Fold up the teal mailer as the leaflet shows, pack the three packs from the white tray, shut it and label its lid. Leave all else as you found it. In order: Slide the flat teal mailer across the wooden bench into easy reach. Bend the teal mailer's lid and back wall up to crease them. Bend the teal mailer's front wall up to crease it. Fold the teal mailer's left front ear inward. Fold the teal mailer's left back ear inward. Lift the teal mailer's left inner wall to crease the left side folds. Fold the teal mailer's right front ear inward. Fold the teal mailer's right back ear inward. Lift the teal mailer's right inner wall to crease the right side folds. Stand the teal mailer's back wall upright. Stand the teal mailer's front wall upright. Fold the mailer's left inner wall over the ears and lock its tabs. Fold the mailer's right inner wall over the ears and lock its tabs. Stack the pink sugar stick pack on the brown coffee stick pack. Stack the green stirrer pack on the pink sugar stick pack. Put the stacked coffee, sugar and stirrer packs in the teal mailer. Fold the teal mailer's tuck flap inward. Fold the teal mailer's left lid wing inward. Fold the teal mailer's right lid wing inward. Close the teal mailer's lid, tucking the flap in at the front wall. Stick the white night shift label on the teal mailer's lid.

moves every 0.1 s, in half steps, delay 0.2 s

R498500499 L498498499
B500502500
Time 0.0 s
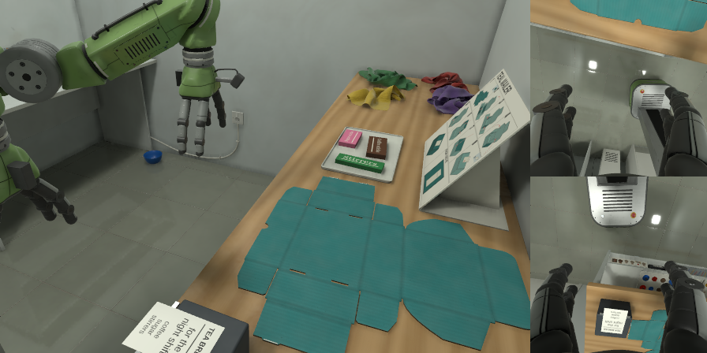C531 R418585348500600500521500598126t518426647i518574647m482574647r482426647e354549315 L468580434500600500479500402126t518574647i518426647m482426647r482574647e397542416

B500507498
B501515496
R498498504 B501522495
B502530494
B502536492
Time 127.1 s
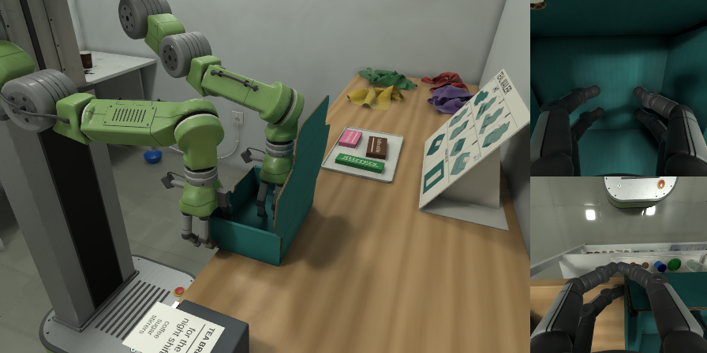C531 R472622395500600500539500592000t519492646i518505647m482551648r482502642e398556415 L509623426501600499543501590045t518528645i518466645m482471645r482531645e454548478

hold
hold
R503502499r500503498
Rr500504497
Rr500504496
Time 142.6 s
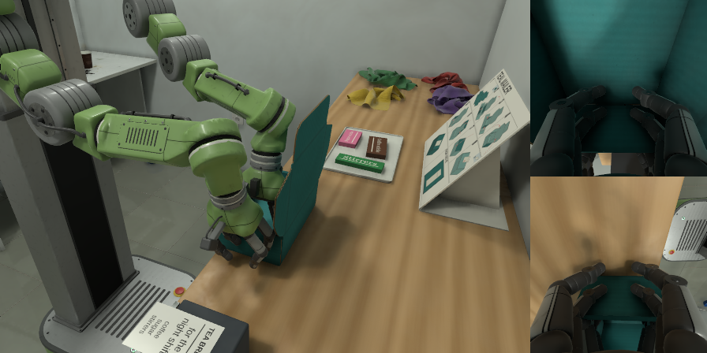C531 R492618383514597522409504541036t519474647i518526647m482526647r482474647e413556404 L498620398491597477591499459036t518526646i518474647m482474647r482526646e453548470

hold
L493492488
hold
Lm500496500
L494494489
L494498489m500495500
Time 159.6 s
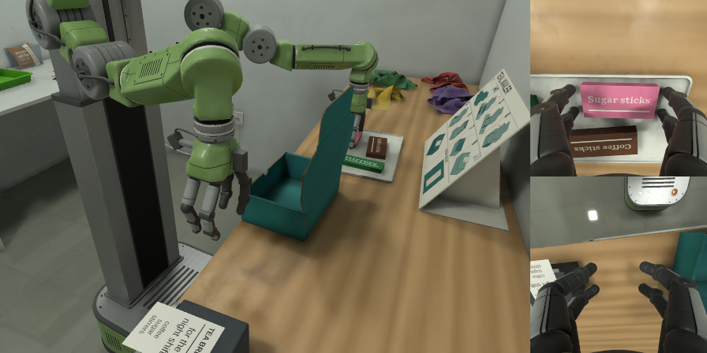C531 R482592376500600500548500588060t519462647i518538647m482538647r482462646e425544427 L573622528500600500542501591122t518570646i518431647m482431647r482569647e496550528

hold
Lt500497500i500503500m500503500r500497500
Lt500491500i500508500m500508500r500492500
Lt500492501i500502501m500503501r500497501
Lt500496502i500506502m500506502r500494502
Lt500494501i500512502m500512502r500488502
Lt500491501i500518502m500517502r500483502
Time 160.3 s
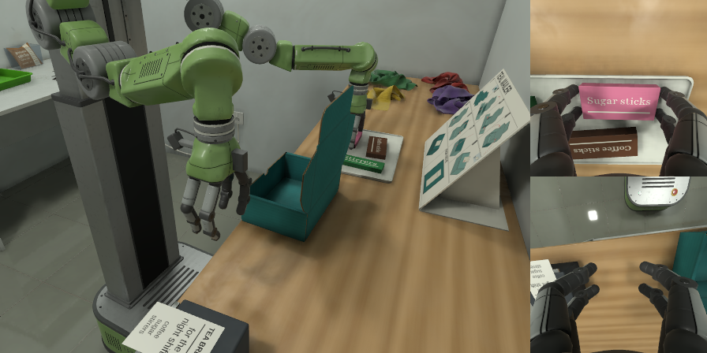C531 R482592376500600500548500588060t519462647i518538647m482538647r482462646e425544427 L573622528500600500542500591110t518563647i518436647m482436647r482564647e496551528

Lt500491501
Li500513501m500512501
hold
Lr500485502
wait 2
L498496499
L498480499
L501464498
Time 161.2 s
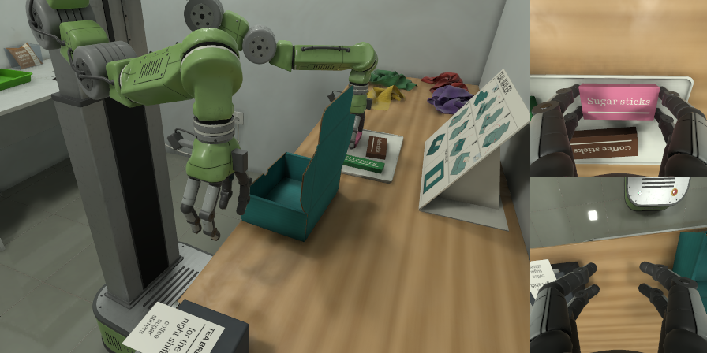C531 R482592376500600500548500588060t519462647i518538647m482538647r482462646e425544427 L573622528500600500542500591104t518561648i518440648m482441648r482561648e496551528

L509454491500496500500
L524452478500494500500
L544466459500492500500
L557484445500490500500
L560494442500488500500
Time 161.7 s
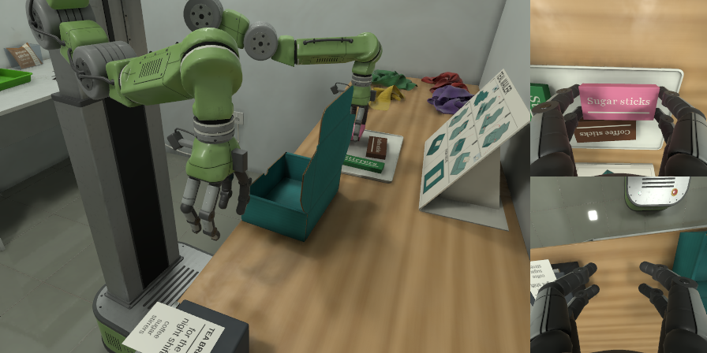C531 R481592376500600500548500588060t519462647i518538647m482538647r482462646e425544427 L577613525500600500539500592104t518561648i518440648m482441648r482561648e501546526

L553496448500488500500
L537510462
L521524479499496497500
L506528492
L499522497
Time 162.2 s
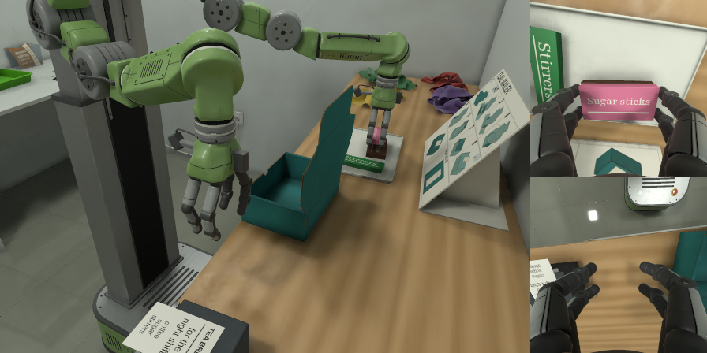C531 R482592376500600500548500588060t519462647i518538647m482538647r482462646e425544427 L590613513499600500531500595104t518561648i518440648m482441648r482561648e514539522

L497512501
L497504501500500500500
hold
hold
Lt500494501i500509502m500509502r500489502
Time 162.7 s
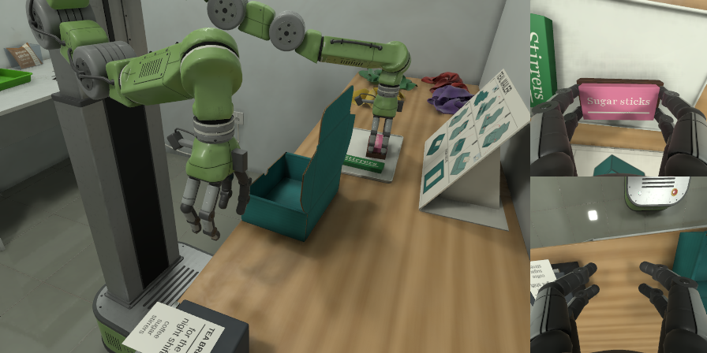C531 R482592376500600500548500588060t519462647i518538647m482538647r482462646e425544427 L591618512500600500530500595104t518561648i518440648m482441648r482561648e516540521

Lt500498501i500503501m500503501r500496501
Lt500501500i500499500m500499500r500501500
Li500499500m500499500
Lt500502500i500499500m500499500r500502500
Lt500502500i500498500m500498500r500502500
Lt500506500i500495500m500495500r500506500
Lt500505499i500495499m500494499
Lt500504499i500496499m500496499r500503499
Lm500498499
